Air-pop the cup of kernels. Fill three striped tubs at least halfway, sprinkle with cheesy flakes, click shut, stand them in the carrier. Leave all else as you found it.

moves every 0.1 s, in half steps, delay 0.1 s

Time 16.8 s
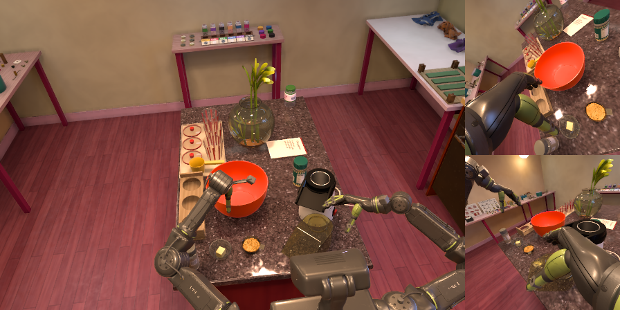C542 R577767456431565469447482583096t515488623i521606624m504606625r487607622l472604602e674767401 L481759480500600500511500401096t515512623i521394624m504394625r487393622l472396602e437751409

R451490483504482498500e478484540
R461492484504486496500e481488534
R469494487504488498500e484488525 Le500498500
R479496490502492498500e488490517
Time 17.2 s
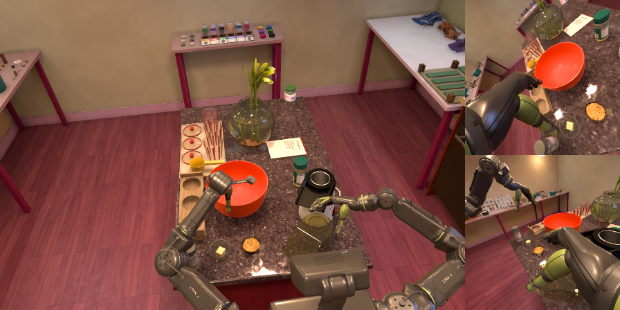C542 R566765452436567462436481574096t515488623i521606624m504606625r487607622l472604602e669764410 L481759480500600500511500401096t515512623i521394624m504394625r487393622l472396602e437751409

R487494493502496498500e493494511
Re495496506
hold
hold
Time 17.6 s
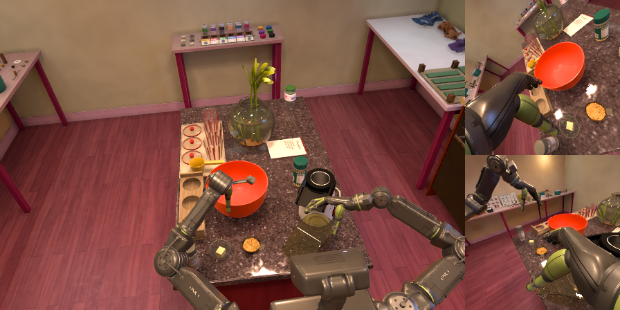C542 R563764451439568460432480571096t515488623i521606624m504606625r487607622l472604602e667762412 L481759480500600500511500401096t515512623i521394624m504394625r487393622l472396602e437751408

hold
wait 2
R498498496
R499498494
hold
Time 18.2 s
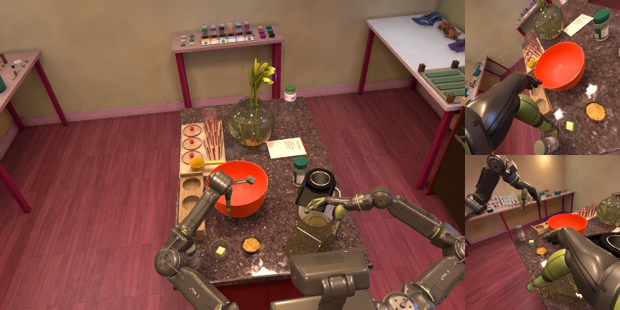C542 R563764451439568460432480571096t515488623i521606624m504606625r487607622l472604602e668762412 L481760480500600500511500401096t515512623i521394624m504394625r487393622l472396602e437751408

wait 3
Ri501500500r500489501l500498501
Ri502500500m501500500r500458494l502476507
Ri502500500m502500500r502437467l506446496
Rm502500500r503449447l507439468
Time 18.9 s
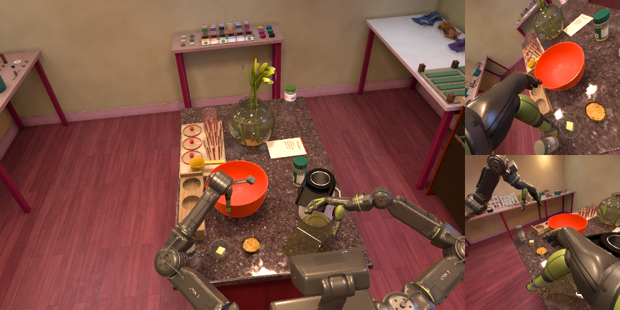C542 R563764451439568460432480571096t515488623i522605624m504606625r487591622l472598605e668762412 L481760480500600500511500401096t515512623i521394624m504394625r487393622l472396602e437751408

Rr502476456l504462454
Rr501496479l502488463
Rl500500483
Rt500501500m500499500r500501495l501500494
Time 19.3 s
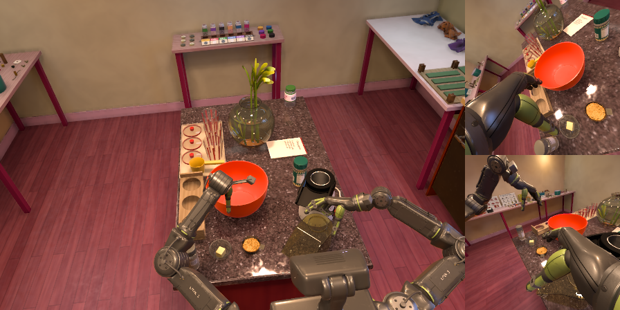C542 R563764451439568460432480571096t515488623i523606624m506606625r490540571l478539565e668762412 L481760480500600500511500401096t515512623i521394624m504394625r487393622l472396602e437751408

R494500499500502498500 L497498494500502498500
R484506504500506496500r500500498 L493500485501506492500
R465516511501512492500r500500499 L488502475501512486500
R446526519501520488500 L479504464500518478500
